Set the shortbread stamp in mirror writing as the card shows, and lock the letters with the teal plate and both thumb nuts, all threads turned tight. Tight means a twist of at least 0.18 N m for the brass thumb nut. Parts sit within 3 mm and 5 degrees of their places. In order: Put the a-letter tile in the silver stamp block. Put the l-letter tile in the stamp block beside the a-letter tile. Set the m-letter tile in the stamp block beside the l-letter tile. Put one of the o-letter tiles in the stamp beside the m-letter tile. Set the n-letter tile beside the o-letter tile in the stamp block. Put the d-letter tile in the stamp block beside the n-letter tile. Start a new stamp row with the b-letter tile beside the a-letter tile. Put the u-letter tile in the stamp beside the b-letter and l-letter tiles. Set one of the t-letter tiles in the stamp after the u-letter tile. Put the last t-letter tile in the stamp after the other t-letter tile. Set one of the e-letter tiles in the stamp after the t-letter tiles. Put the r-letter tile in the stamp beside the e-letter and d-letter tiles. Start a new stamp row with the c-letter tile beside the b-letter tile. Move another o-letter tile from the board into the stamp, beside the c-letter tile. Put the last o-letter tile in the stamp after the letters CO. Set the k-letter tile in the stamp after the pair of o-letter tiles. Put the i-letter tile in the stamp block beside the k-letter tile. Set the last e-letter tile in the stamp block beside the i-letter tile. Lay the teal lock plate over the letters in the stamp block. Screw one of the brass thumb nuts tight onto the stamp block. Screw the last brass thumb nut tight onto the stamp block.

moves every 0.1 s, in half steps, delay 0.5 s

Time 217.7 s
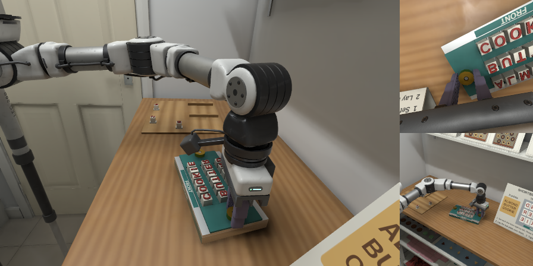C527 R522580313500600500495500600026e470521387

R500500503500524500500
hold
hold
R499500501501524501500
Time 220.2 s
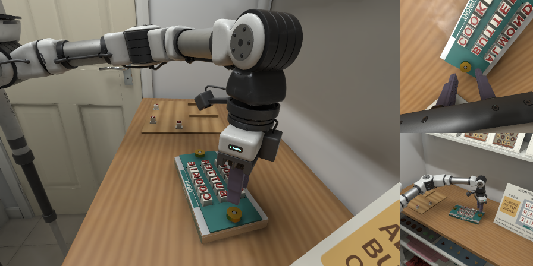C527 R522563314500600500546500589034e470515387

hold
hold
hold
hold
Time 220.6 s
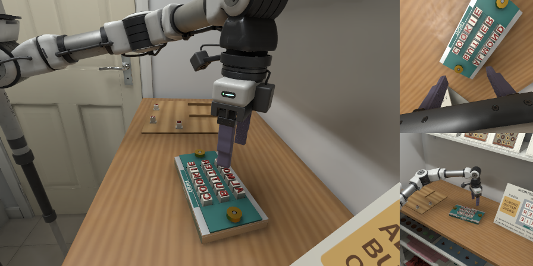C527 R519552324500600500546500589075e467507396

hold
hold
hold
hold
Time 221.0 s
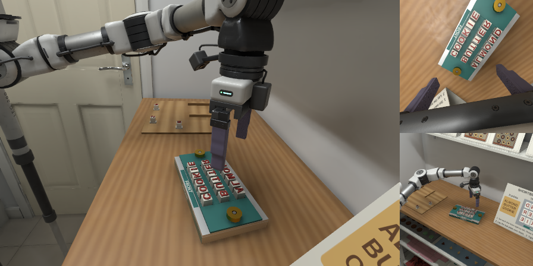C527 R519552326500600500546500589109e466508398

hold
hold
hold
hold
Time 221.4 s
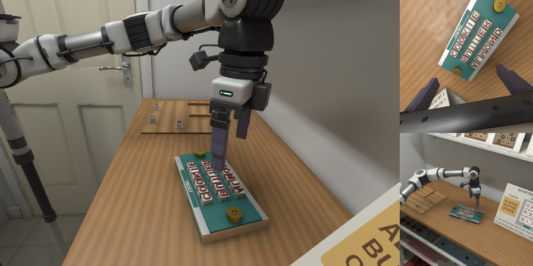C527 R519552326500600500546500589109e467508398

hold
hold
hold
hold
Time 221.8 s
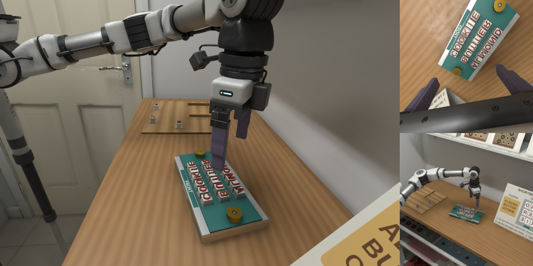C527 R519552326500600500546500589109e467508398

done
